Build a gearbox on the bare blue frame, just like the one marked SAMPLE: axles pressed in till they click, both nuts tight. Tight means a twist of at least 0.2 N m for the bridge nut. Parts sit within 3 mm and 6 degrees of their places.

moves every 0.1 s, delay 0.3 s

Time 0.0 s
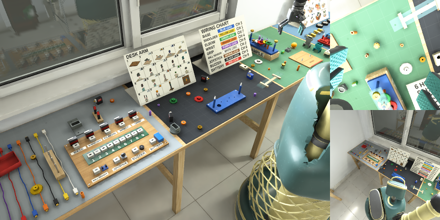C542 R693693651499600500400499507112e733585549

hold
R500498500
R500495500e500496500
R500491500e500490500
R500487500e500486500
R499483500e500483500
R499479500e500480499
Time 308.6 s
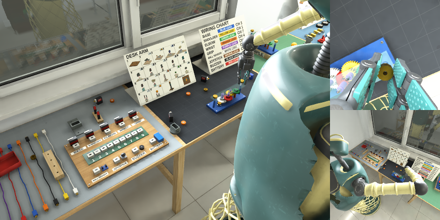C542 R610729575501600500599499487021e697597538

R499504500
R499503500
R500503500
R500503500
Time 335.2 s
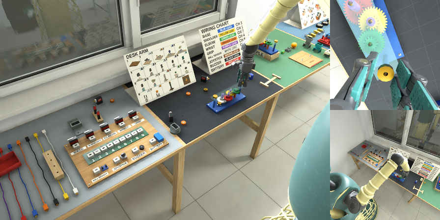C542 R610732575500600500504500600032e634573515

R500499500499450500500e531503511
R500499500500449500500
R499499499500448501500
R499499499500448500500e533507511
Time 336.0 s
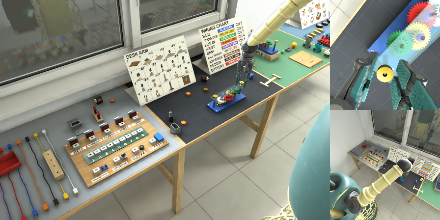C542 R610732575501600500404501528032e657576523

R499499500500449501500
R500499500500449500500e529515508
R500500500500449500500
R499500499500449500500
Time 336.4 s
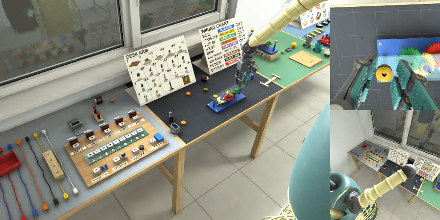C542 R610732575500600500412500452032e670582527

R499500499500448500500e524516505
R500499499500448500500
R500499500500449500500
R499500500500449500500e519516504
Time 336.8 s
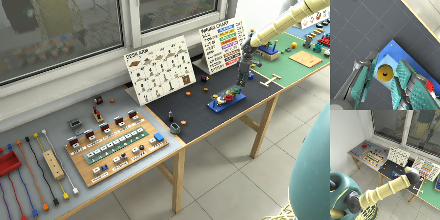C542 R610732575501600500482500402032e681588530

R499500499499449500500
R500499499499449500500
R500500500500448501500e514513502
R499500500500450501500
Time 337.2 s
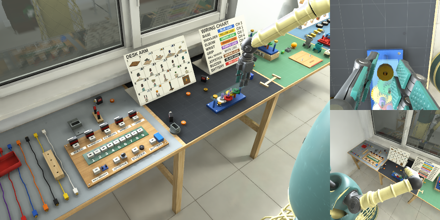C542 R610732575501600500549500413032e689595532

R500499499500466500500
R500499499500487500500
hold
hold
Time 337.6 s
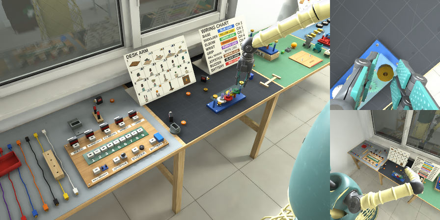C542 R610732575500600500595500469032e694599533

R500500500500478500500e506507501
R500500500500456500500
R500500500500449500500e510511501
R499499499500449500500
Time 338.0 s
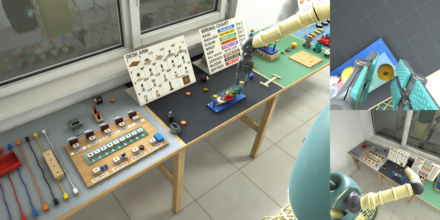C542 R610732575500600500598500479032e695601533

R500500499500449500500e508510501
R499499500500452500500
R500500500500470500500
hold
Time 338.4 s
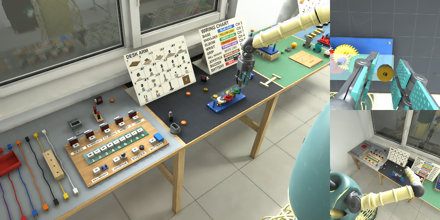C542 R610732575501600500585500553032e699605533

hold
R500499499500500500485
hold
hold
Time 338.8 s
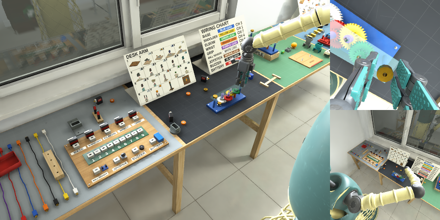C542 R611732575501600500560500580032e699606534

hold
R499499499500504500500
R499499499500522500493e499499500
R499500499500540500504
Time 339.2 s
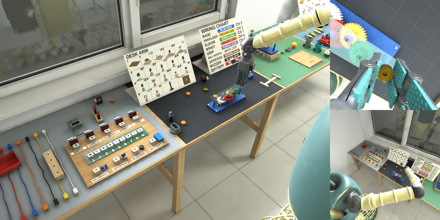C542 R611732575501600500560500580021e699606534

R499500499500549500500e494492499
R499500499500550500500
R499500499500550500500e492491499
R499500499501551500500
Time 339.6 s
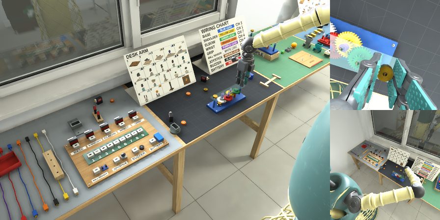C542 R611732575501600500587500549021e698604533

R499500499501552500500e490489499
R499500499500552500500
R499500499500552500500e487487498
R499500499500553500500
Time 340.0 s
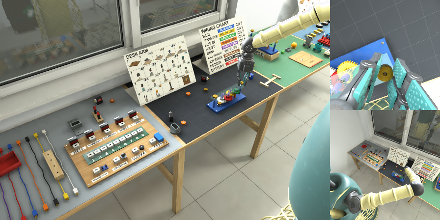C542 R611732575500600500593500464021e694599533

R499500499500553500500e484488498
R499500499500553500500
R499500499500553500500e482486497
R499500499500553499500
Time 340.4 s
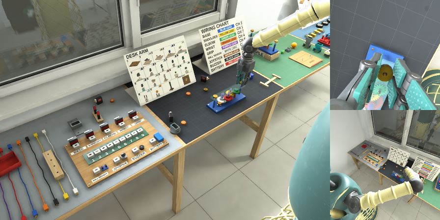C542 R611732575500600500538500408021e688594532

R499500499500553499500e477484495
R499500499500553500500
R499500499500553500500
R499500499500553500500e472485493
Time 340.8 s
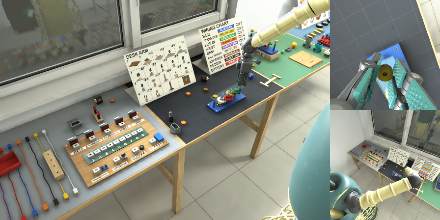C542 R611732575500600500459500409021e679587530

R499500499500553499500
R499500499500553499500e471487492
R499500499500553500500
R500500499500553500500
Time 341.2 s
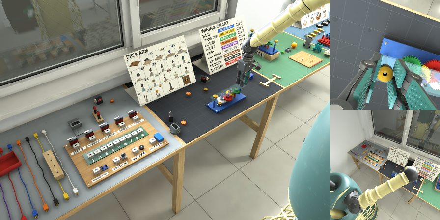C542 R611732575500600500406500467021e667580527

R500500499500553499500
R500500499500553499500e468492490
R500500499500553499500
R500500499500553499500
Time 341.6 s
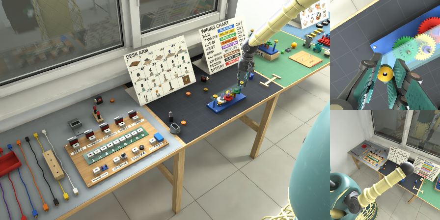C542 R610732575500600500407500537021e654575522

R500500499500553499500
R501500499500552499515e470498489
R501500499500536499510
R501500499500515499500
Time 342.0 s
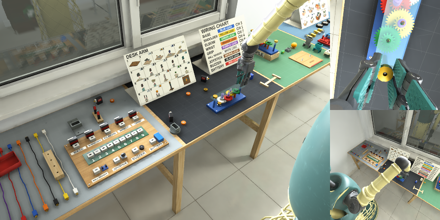C542 R610732575500600500463500593021e641573517

hold
hold
R500500500500493500500
R500500500500485500500
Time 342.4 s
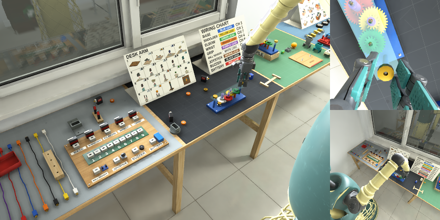C542 R611732575500600500506500600031e635573515

R500500500500472500500
R499500500500458500500e526502510
R499500500500450500500
R500499500500448500500
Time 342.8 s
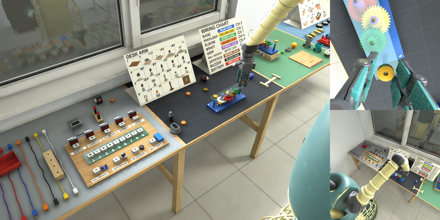C542 R611732575501600500489500599031e639573517

R500499500499449500500
R500499499499449500500e533509511
R500500499500449500500
R500500500500449501500
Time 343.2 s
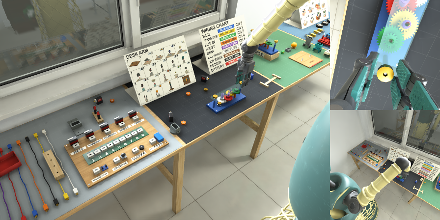C542 R610732575501600500424500565031e651575522

R499499500500465500500
R500499500500486500500
R499499499
hold
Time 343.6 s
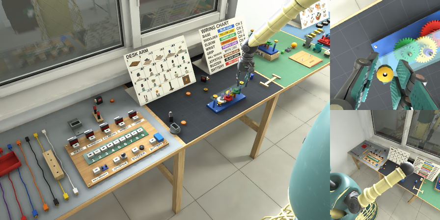C542 R611732575500600500400500495031e663578525

R500500499500500500500
R500500500500484500500e513506504
R499500500500463500500
R500500500500452500500
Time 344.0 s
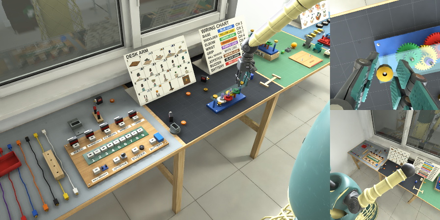C542 R611732575501600500401501489031e663579525

R500499500500449500500e529515507
R499499499500449500500
R500500499499449500500
R500500500499448500500e524517506
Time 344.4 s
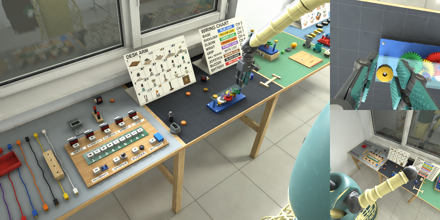C542 R610732575501600500429501430031e674584529

R499499500500448500500
R500499500500449501500e520515504
R500500499500449501500
R499500499500449500500e516515503
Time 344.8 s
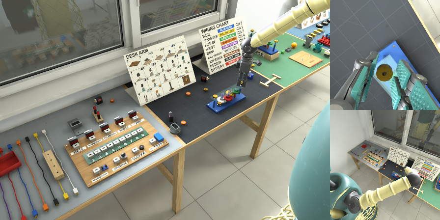C542 R610732575501600500500500400031e684591531

R499500499500449500500
R500500500500448500500
R500499500500448500500e513511501
R499499499500449500500
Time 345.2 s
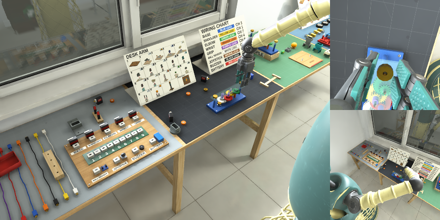C542 R610733575501600500563499423031e691597533

R500500499500449500500e511511501
R499499500500448500500
R500500499500448500500e510511501
R500500499500448500500
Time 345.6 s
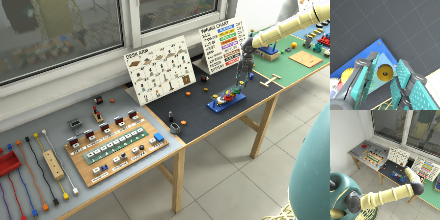C542 R611732575501600500600499501031e696602533

R500500499500449500500
R499499500500465500500e506506500
R499499500499486500500
hold
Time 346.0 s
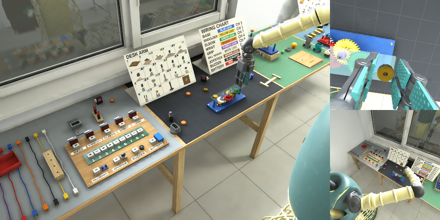C542 R611732575501600500576499565031e699606534

R500499499500500500486
R500500499
hold
hold
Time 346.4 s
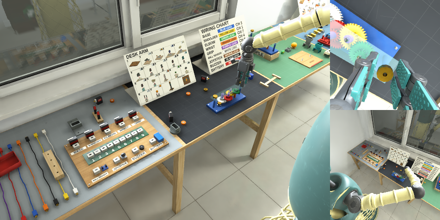C542 R611732575501600500560500580031e700607534

R499499499500501500493
R499499499500515500500
R499499499500536500500e496496500
R499499499500548500500
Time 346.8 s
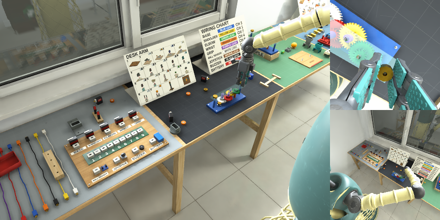C542 R611732575501600500560500580021e700607534

R499499499501550500500
R499499499501551500500e492490499
R499499499500551500500
R499499499500550500500e491491499
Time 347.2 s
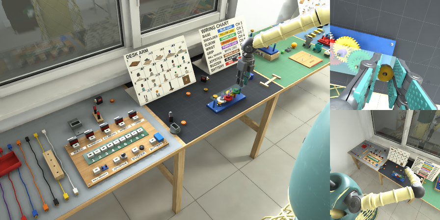C542 R611733575501600500593500536021e697603533

R499499499500550500500
R499499499500551500500
R499499499500552500500e487489499
R499499499500553500500
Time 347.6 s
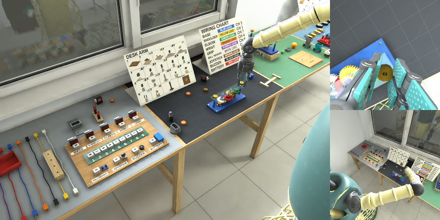C542 R611733575500600500588500453021e694599533

R499499499500553500500e484487498
R499499499500553500500
R499499499500553500500e481486497
R499499499500553500500
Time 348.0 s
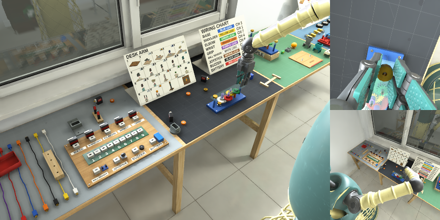C542 R611733575500600500536500407021e688593532

R499499499500553500500e478485495
R499499499500553499500
R499499499500553499500e474485494
R499499499500553500500
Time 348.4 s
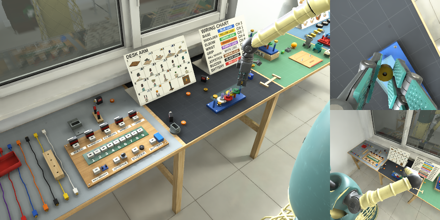C542 R611733575500600500457500409021e679587530

R500500499500553500500
R500500499500553499500
R500500499500553499500e469488491
R500500499500553499500
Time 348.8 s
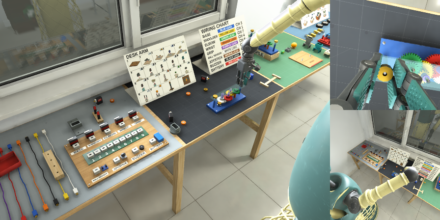C542 R611732575500600500402500478021e667580527

R500500499500553499500
R500500499500553499500e468492490
R500500499500553499500
R500500499500544499500
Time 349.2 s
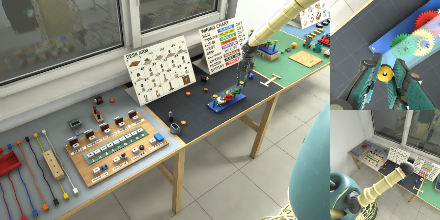C542 R610732575500600500412500548021e654575522

R500500499500523499500
R500500499500507499500
hold
hold
